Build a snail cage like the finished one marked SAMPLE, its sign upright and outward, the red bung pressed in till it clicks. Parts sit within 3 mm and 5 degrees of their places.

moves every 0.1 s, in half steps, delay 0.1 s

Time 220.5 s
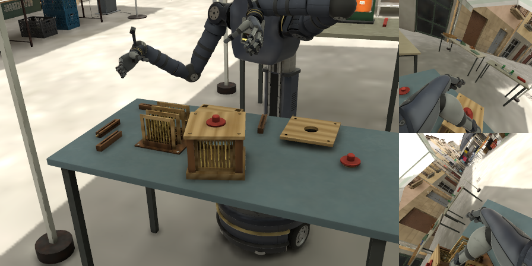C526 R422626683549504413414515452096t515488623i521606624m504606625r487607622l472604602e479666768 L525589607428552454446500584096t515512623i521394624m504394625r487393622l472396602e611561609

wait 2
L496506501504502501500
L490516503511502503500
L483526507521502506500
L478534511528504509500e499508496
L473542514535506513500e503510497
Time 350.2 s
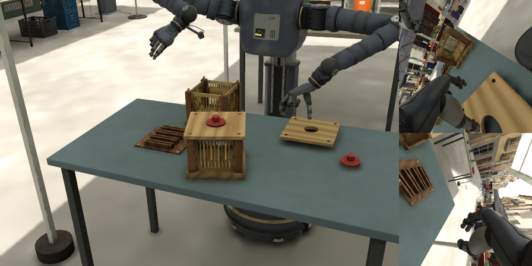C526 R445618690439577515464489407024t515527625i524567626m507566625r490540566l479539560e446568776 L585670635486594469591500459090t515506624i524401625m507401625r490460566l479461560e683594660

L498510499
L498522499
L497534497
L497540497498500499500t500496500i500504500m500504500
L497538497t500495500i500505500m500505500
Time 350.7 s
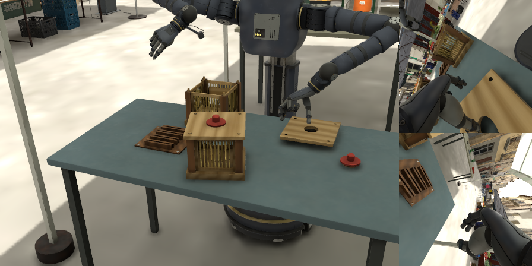C526 R445618690439577515464489407024t515527625i524567626m507566625r490540566l479539560e446568776 L585677634486594468591500459087t515504624i524402626m507402625r490460566l479461560e680596657

L498532499500500500500t500495500i500504500m500505500
R500500500 L499524498t500495500i500504500m500505500
L500516500t500495500i500504500m500505500
L500506500t500495500i500504500m500505500
L500502500t500501500i500504500m500505500
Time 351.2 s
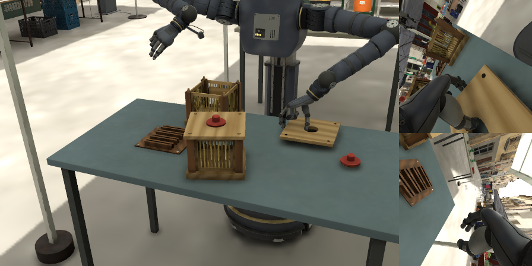C526 R445618690439577515464489407024t515527625i524567626m507566625r490540566l479539560e446568776 L584683634486594468591500459072t515497624i524410626m507411625r490460566l479461560e678597655

Lt500501500i500504500m500505500
Li500504500m499500500
Li500504500m500499500
Lt500496500i500501500m500502500
Lt501486500i499505500m500507499r500500498l500500498
Lt501478500i499510500m500511499r500500497
Lt501476499i499512499m500512498r500500497l501500497
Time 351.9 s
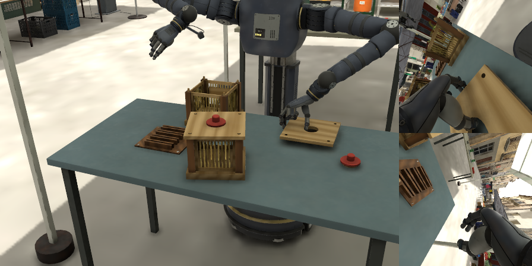C526 R445618690439577515464489407024t515527625i524567626m507566625r490540566l479539560e446568776 L584683634486594468591500459068t515496624i524413625m506413625r490460565l479460559e678597655

Lt501476498i499514499m500513498r500500497
L500496500i499513499r500500497l501499498
L497478503t501476498r500500497l500500498
L487456506501498502500r500500497l500500498
L463436517502492508500
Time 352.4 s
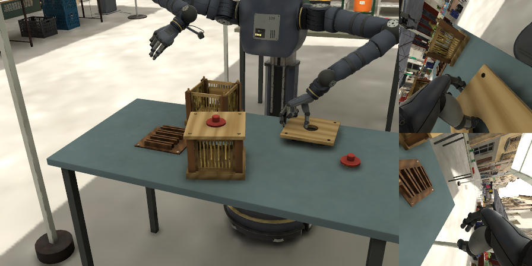C526 R445618689439577515464490407024t515527625i524567626m507566625r490540566l479539560e446568776 L583678635486594469591501459067t516496624i524414625m507414625r490460560l479460555e679597656

L439428528503488512500t499475498r500499497l500499498e488482487
L425432534503486512500
L419440536506486513500
L417446539506486515500r500499499l500499498
L419446542506486513500
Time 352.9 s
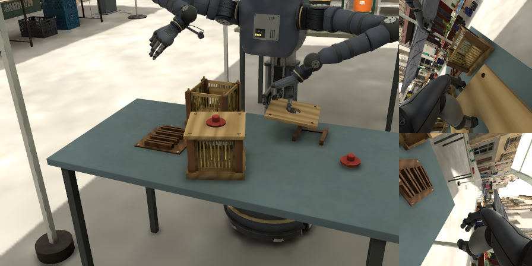C526 R445618690439577515464490407024t515527625i524567626m507566625r490540566l479539560e446569776 L563661644478593471595514471067t516496624i524414625m507415625r490459557l478459552e671595650

L419444542506488513500
L421444542506490513500r499499499
L421442544505494511500
L422442546505496509500
L420448548e408490464
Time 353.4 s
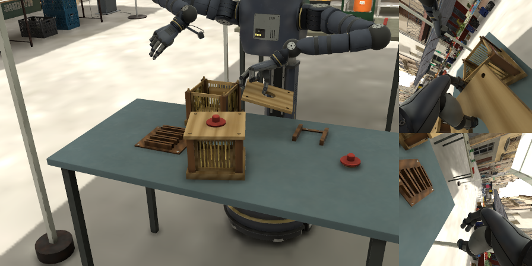C526 R445618690439577515464489407024t515527625i524567626m507566625r490540566l479539560e446569776 L540645655470591473595526480067t516496624i524414625m507415625r490458556l478458551e654598640

L419456551500502500500
L413464552498508494500
L409474553495510491500
L410482555494512487500t498475498i500512499r500499500
L408488556493514483500
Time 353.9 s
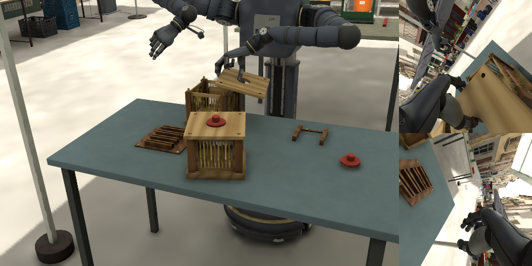C526 R445618690439577515464489407024t515527625i524567626m507566625r490540566l479539560e447569776 L515637670473593474594520473067t516496624i524415625m507415625r490458556l478458551e620592634

L408494556491514482500e366460520
L410500555491514482500e372458533
L421508550491514484500
L437514541492512486500
L462522526495508491500
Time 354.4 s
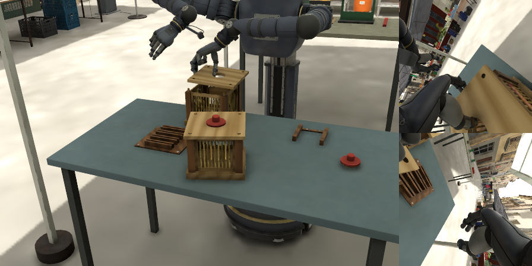C526 R445618690439577515464490407024t515527625i524567626m507566625r490540566l479539560e446569776 L493639683485594469592502460067t514496624i524415625m507414625r490457556l478458551e588585643

L482526511
L494518502
L500508500500500500500
Lt501475498m499512498
L501500502499500498500
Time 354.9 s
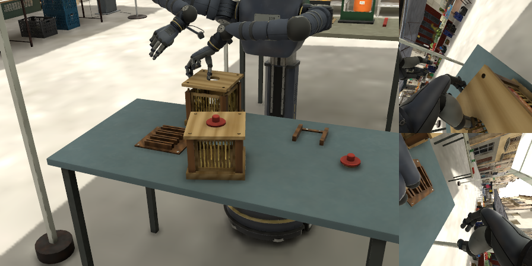C526 R445618690439577515464490407024t515527625i524567626m507566625r490540566l479539560e446569776 L490643685485594469591500459067t514496624i524415625m507414625r490457556l478458551e584587644

hold
hold
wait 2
L502496499
hold
hold
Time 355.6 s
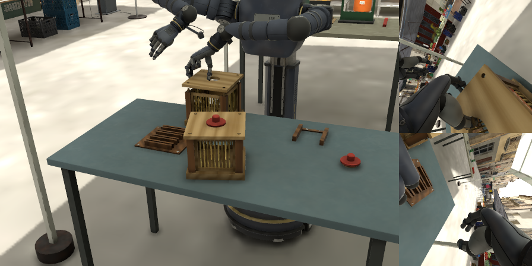C526 R445618690439577515464489407024t515527625i524567626m507566625r490540566l479539560e446569776 L490643685486594469591500459067t515496624i524415625m506414625r490457556l478458551e584587644

hold
L502500501498500499500
L501504502497500497500
L501508502
L501510502
L501508502498500499500
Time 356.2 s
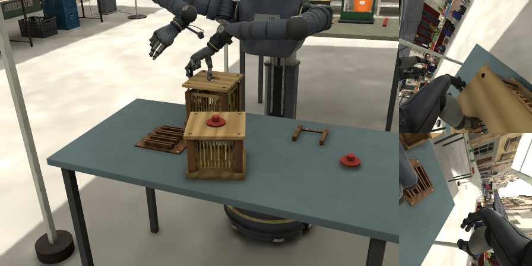C526 R445618690439577515464489407024t515527625i524567626m507566625r490540566l479539560e446569776 L490645685487594468591499459067t515496624i524415625m506414625r490457556l478458551e584588645

L501508502
L502510501
L502510499499500498500
L500508500
L500508500
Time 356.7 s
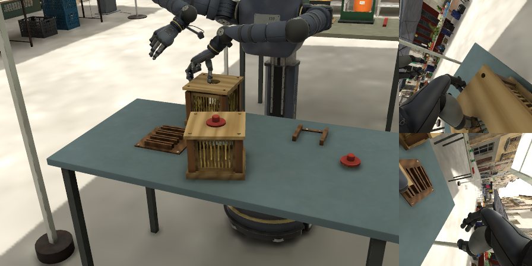C526 R445618690439577515464489407024t515527625i524567626m507566625r490540566l479539560e446569776 L490648685487593467591498459067t515496624i524414625m506414625r490457556l478458551e583589645

L500508500
L501508502
L502506501
hold
hold
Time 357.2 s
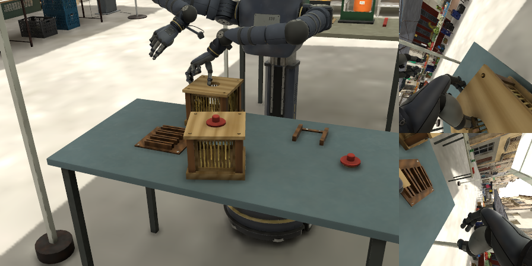C526 R445618690439577515464489407024t515527625i524567626m507566625r490540566l479539560e446569776 L490650685487593467591498459067t515496624i524415625m506414625r490457556l478458551e583591645

hold
Lt499488500i499506500m500506499
L500498500t501500500i500501500m500501500
Lt500501500i500499500m500499500
L500498500500500500500t500502500i500497500m500497500
Lt500503500i500496500m500496500
Lt500507500i500490500m500491500r500501502l500501501
L501498502t500507500i500489500m500489500r500500504l501503503
L502494501t500504500i500493500m500492500r500501504l500501504
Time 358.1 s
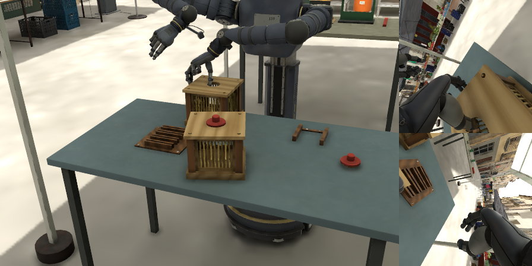C526 R445618690439577515464489407024t515527625i524567626m507566625r490540566l479539560e446569776 L490650685487593467591498459083t515504624i524405625m506406625r490458557l478459552e583590645

L506480498502502501500l500501503
L516466489505502503500r500503504l500499504
L539462464513506509500r500502504e572488467
L564468440523510516500t500495500i500505500m500504500r500501505l501501504e618502453
R503500497501500502500 L578480423528512519500t500488500i500513500m500512500e642520457
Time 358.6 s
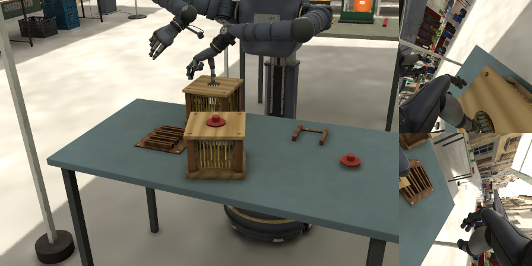C526 R445618690439578515464489407024t515527625i524567626m507566625r490540566l479539560e446569776 L496642680482595474589505456090t515506624i524401625m506401625r490460564l478460558e598588638

L578492419528512519500t499488500i500512500m500512500
R500498500 L575500420528512519500t499489500i500512500m500512500
L575504420526512517500t500489500i500511500m500512500
L575508422522510517500t500490500i500505500m500506500
L578512425519506515500t500497500i500505500m500505500
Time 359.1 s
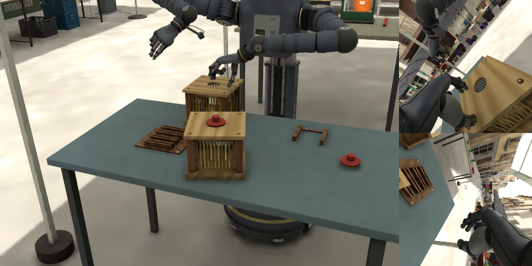C526 R445618690438577515464489407024t515527625i524567626m507566625r490540566l479539560e447569776 L517641659463593501581533451052t515488625i524421625m506420625r490460566l479461560e635603636

L581514428514504513500t500497500m500503500
L582516432510500512500t500499500i499502500m500502500r500500499e582534530
L582518437503496510500t501490499i499505500m500505499r500499498l500499498e575516530
L583520442498494507500t500498500i500502500m500502500r500499500l500499500e572508531
L586522446493490504500t500501500i500499500m500499500r500500501
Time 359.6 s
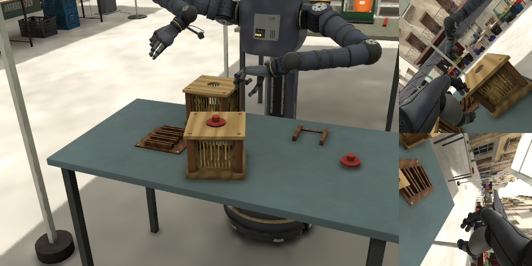C526 R445618690438577515464489407024t515527625i524567626m507566625r490540566l479539560e446569775 L539645641452587509576547455039t515480624i523426625m506425625r490460565l478461559e657612644

L587524448488484501500r500500501l501500501
L586526452485482500500m500499500
L587526454481480499500
L587526454479480498500
L586526452478480496500e556470542
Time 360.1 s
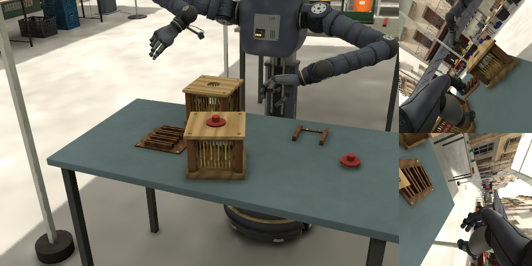C526 R445618690438577515464489407024t515527625i524567626m507566625r490540566l479539560e446569775 L564652626451586489582542462044t515483624i523424625m506424625r490460566l479460560e677609657

L584524451479482494500e549464538
L582522447479482494500
L581518443479484492500
L581518441480488489500
L580514437482490489500
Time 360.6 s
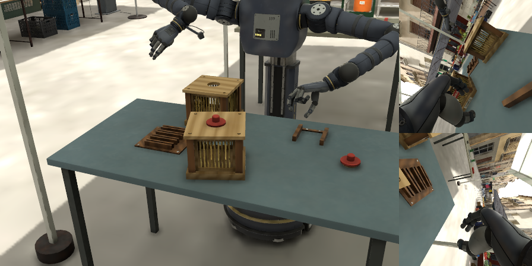C526 R445618690438577515464489407024t515527625i524567626m507566625r490540566l479539560e446569775 L588658610460585464590529469044t515483624i523424625m506424625r490460566l479460560e687601665

L577512436482490489500
L577512434482492487500
L574510433481494485500
L572514431480494483500
L570518432483494484500
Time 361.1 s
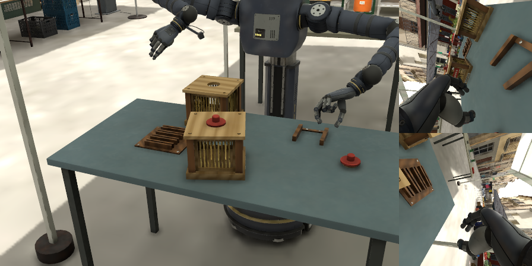C526 R445618690438577515464489407024t515527625i524567626m507566625r490540566l479539560e446569775 L610661591474581447595512472044t515483624i523424625m506424625r490460566l479460560e689600667

L557524440486494487500
L544528450489496491500
L525530466492498494500
L508530479
L500518492
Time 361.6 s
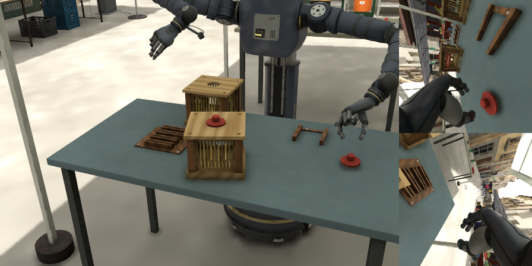C526 R445618690438577515464489407024t515527625i524567626m507566625r490540566l479539560e446569775 L622669577483577438597501475044t515483624i523424625m506424625r490460566l479460560e686605664

L499504498
hold
hold
L497510497
L494520493
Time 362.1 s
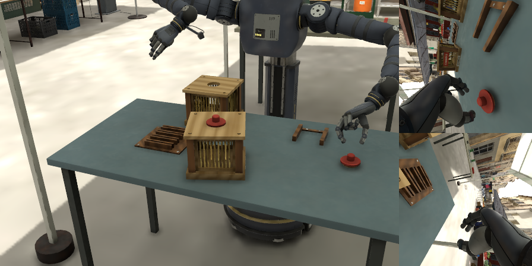C526 R445618690438577515464489407024t515527625i524567626m507566625r490540566l479539560e446569775 L622670577483577438597501475044t515483624i523424625m506424625r490460566l479460560e685606664

L493532490e486510487
L494540485t500495500i500504500m500504500e481516485
L494536485i500505500m500505500e482522489
L497532490499500498500t500495500i500505500m500505500
L498522492t500495500i500505500m500505500
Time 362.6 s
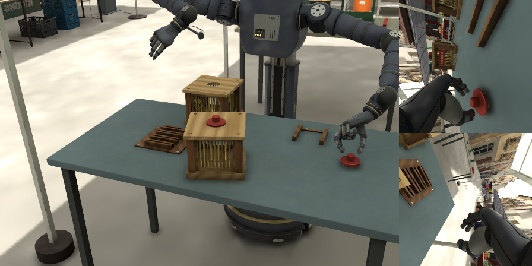C526 R445618690438577515464489407024t515527625i524567626m507566625r490540566l479539560e447569776 L620679573483577438597501475036t515479624i523428625m506428625r490460566l479460560e680611660

L498514494t500496500i500505500m500505500
L499508498t500496500i500505500m500505500
Lt500495500i500505500m500505500
Lt499500500i500506500m500505500
Lt500501500i500506500m500505500
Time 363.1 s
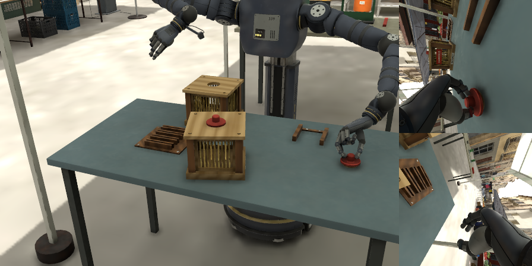C526 R445618690438577515464489407024t515527625i524567626m507566625r490540566l479539560e447569776 L620682572484576438597500475024t515474625i523435626m506436625r490460566l479460560e679612660

Li500506499m500505500
Li501507499m500505500
Li501506500m500499500
Lt501490498i500502499m500502499r500500499
Lt501482496i499504498m500505497r500500497l500500497
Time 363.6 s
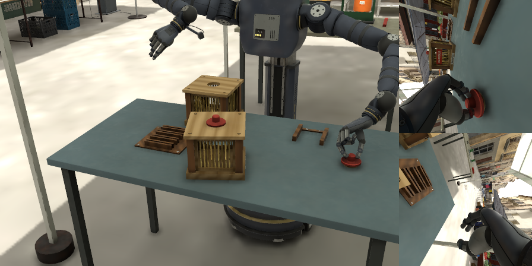C526 R445618690438577515464489407024t515527625i524567626m507566625r490540566l479539560e447569776 L620682572484576438597500475022t515478625i524441626m506440625r490460566l479460560e679612660

L502504499t502477494i498507497m499508497
L500500500t502480495r500500497
L493482506499502498500i498509497r500500497l501500498
L481462514500504494500t501485496i499508497m500507497l501499498
L459450531499508484500t501488497i499508497m500505498r500500497l501499498
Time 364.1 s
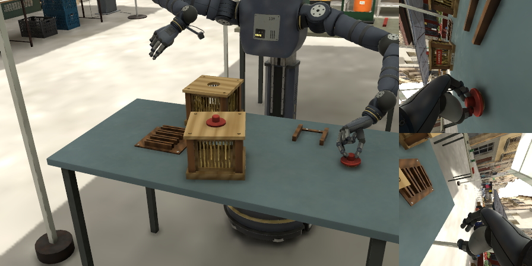C526 R445618689438577516464489407024t515527625i524567626m507566625r490540566l479539560e447569775 L619679573484577438596499474018t515473625i524439626m505441625r490460562l479460556e681609660

L433448551497514474500l500500498
L422454562495516470500r500499497l500500498
L418462563497516470500i498507498l500500498
L420468563498514471500
L420468563497512474500r500499498l500499498
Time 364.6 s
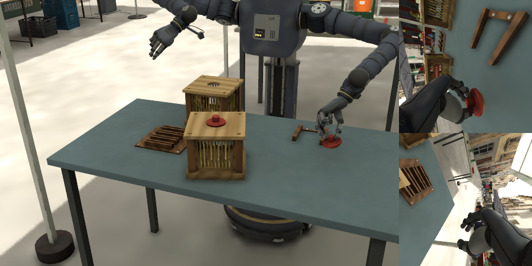C526 R445618690438577515464489407024t515527625i524567626m507566625r490540566l479539560e447569775 L600667588495578437589474461019t515474625i524439626m506441625r490459558l479460553e679604657

L423464564496510478500e466494470
L423462566495506483500i499508497
L423462566494502487500r499499499
L425462565495500491500
L427458565494500493500
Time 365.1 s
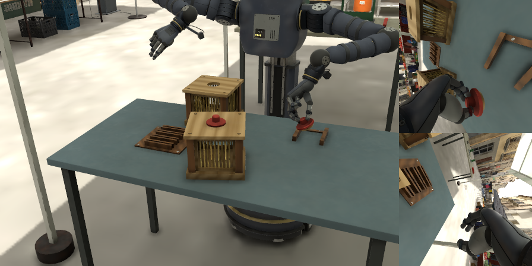C526 R445618690438577515464489407024t515527625i524567626m507566625r490540566l479539560e447569775 L579657606504574433580457458019t515474625i524439625m505441625r490458556l478459551e668604648

L428458567493498498500
L428456567494494502500
L428456567492492502500
L430456568493492504500
L430460568494492508500e419492473
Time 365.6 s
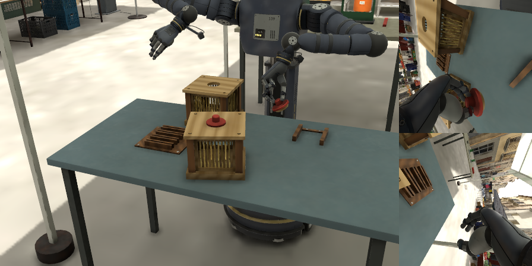C526 R445618690438577515464489407024t515527625i524567626m507566625r490540566l479539560e447569775 L559645624508569428581454465019t515474625i524439625m505441625r490458556l478459551e649604639

L428462569496492509500
L429464573497492511500
L429468573500494513500
L428472573502494514500
L428478573503494518500
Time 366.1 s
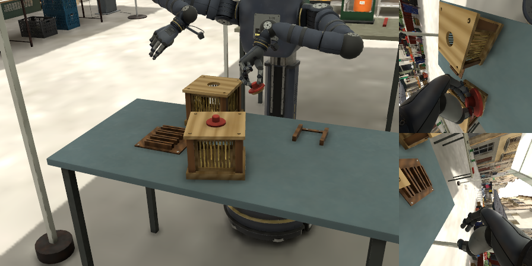C526 R445618690438577515464489407024t515527625i524567626m507566625r490540566l479539560e446568775 L539635643506568427588462472019t515474625i524439625m505441625r490458556l478459551e623603635

L430482575504496520500
L431488576509496522500
L431492576511498524500e425512515
L430496575512498526500
L432498574510498526500
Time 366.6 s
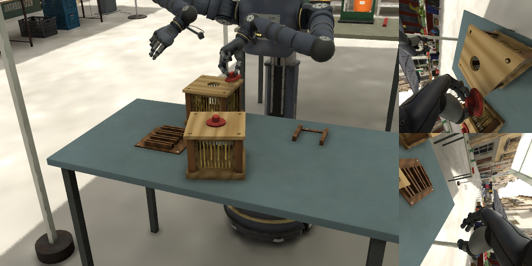C526 R445618690438577515464489407024t515527625i524567626m507566625r490540566l479539560e446568775 L519631664494573432595483474019t515474625i524439625m505441625r490458556l478459551e600607639

L442508567509498522500
L453514553508498519500t500488497r500499500
L470522534506500513500
L486528515
L495518504501500504500
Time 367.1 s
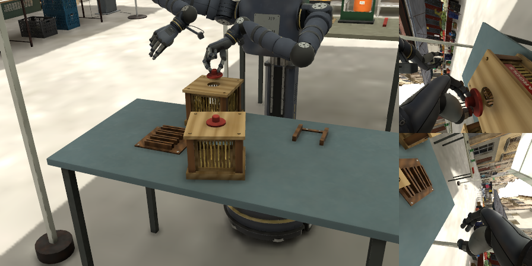C526 R445618690438577515464489407024t515527625i524567626m507566625r490540566l479539560e446568775 L505635679483576438597501475019t515474625i524439625m505441625r490457556l478459551e589614645

L500506500501500502500
hold
hold
L502504501499500502500
L504512501498500507500
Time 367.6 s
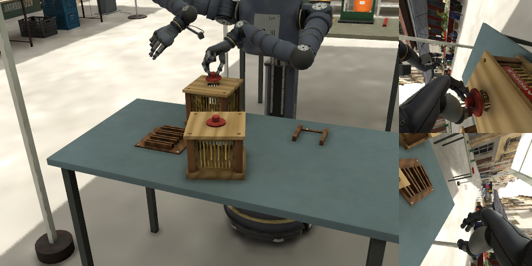C526 R445618690438577515464489407024t515527625i524567626m507566625r490540566l479539560e446568775 L505637679482576438597502475019t514474624i524439625m505441625r490457556l478459551e590615645

L504514501496500507500
L502514501496500507500
L501514502
L500514500
L500514500
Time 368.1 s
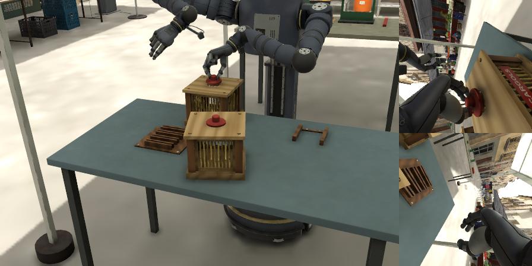C526 R445618690438577515464489407024t515527625i524567626m507566625r490540566l479539560e446568775 L505641679478573436597507475019t514474624i524439625m505441625r490457556l478459551e592619645

L500514500
L500512500
L502514499
L502518499t502486497i498508498m501506497
L502524499t503484496m501507497
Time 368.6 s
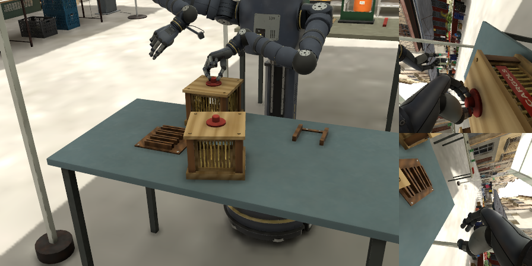C526 R445618690438577515464489407024t515527625i524567626m507566625r490540566l479539560e446568775 L505643679477573435596508475019t513474624i523440625m505441625r490457556l478459551e593620645

L502528499t504482495i498509497m501508496
L501532498i499508497m500508497
L501536498t504481495
L503540497m499508497e506508500
hold
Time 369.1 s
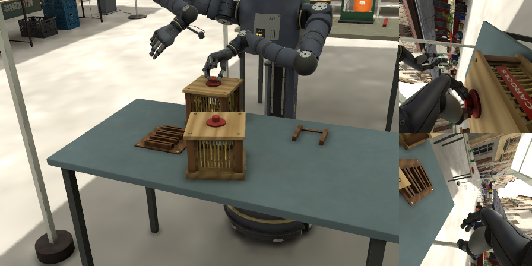C526 R446618690438577515464489407024t515527625i524567626m507566625r490540566l479539560e446568775 L505644680476572435596510475019t511475624i521441624m506439625r490457556l478459551e593621645

hold
L501532498t504486497i500505499m500506498
L501524498t502495499i501502500m500502499
L501518498t500501500i500499500m500499500
L501512498t500502500i500498500m500498500
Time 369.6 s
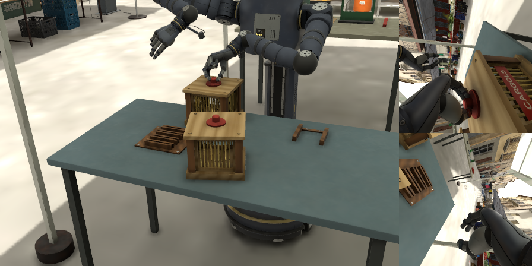C526 R445618690438577515464489407024t515527625i524567626m507566625r490540566l479539560e446569775 L505644680476572435596509475021t510475624i520441624m506439626r490457556l478459551e593621645

L502506499t501503500i500496500m500497500
L502502499t501504500i501495501m500496500
L502498499t503510500i502484501m500486500r500502503l500500503
L501494502t503509500i503477501m500484500r500503504l500501503
L501488504t503506500i504477500r500502506l501502506
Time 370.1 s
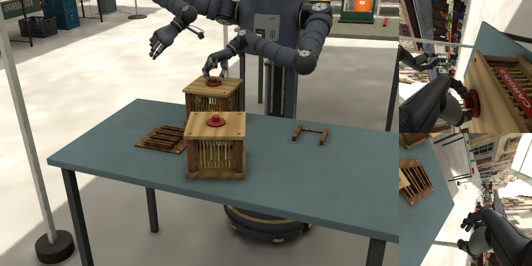C526 R445618690438577515464489407024t515527625i524567626m507566625r490540566l479539560e447569775 L505644680478573436597507475040t512483624i521429625m506428626r490458558l478459553e592620645

L502480506t502502500i502493500
L506464507i501502500l500500503
L514448506r500500502l500500502
L527438500i500503500r500500502
L537434491r500500502
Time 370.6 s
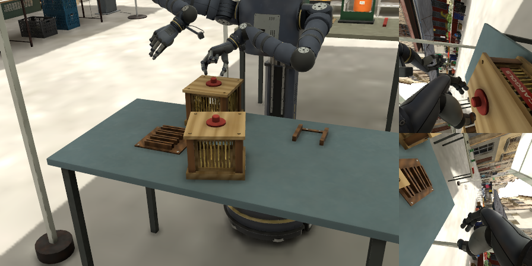C526 R445618690438577515464489407024t515527625i524567626m507566625r490540566l479539560e446569775 L507634681478573436596507475053t514487624i524419625m506419626r490460564l478460558e591615644

L547438482r500500502l501500501e527460480
L550442479
L546450480
L539458483
L528468488
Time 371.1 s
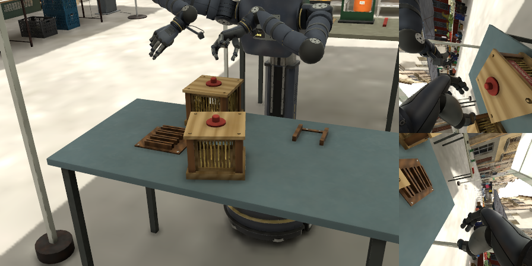C526 R445618690438577515464489407024t515527625i524567626m507566625r490540566l479539560e446569775 L520618677478573436596507475053t514487624i524420625m506419626r490460566l479461559e600606639

L519478492
L511490495
L503498497
hold
hold
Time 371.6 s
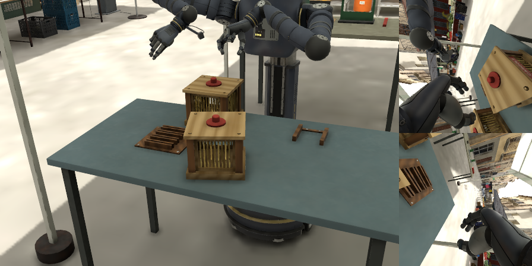C526 R445618690438577515464489407024t515527625i524567626m507566625r490540566l479539560e446569775 L524614675478573436597507475053t514487624i524420625m506419626r490460566l479461559e602604638

hold
hold
hold
L498500501
hold
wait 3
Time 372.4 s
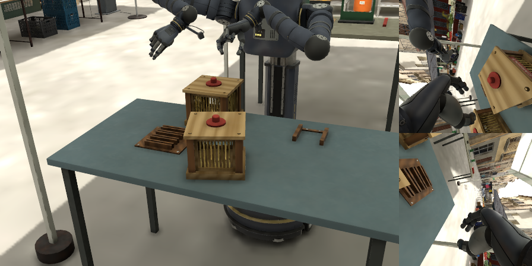C526 R445618690438577515464489407024t515527625i524567626m507566625r490540566l479539560e446569775 L523614675478573436597507475053t514487624i524420625m506419626r490460566l479461559e602604638

hold
hold
hold
hold
hold
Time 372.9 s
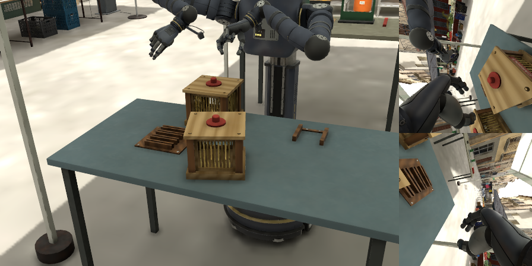C526 R445618690438577515464489407024t515527625i524567626m507566625r490540566l479539560e446569775 L523614675478573436597507475053t514487624i524420625m506419626r490460566l479461559e602604638

done
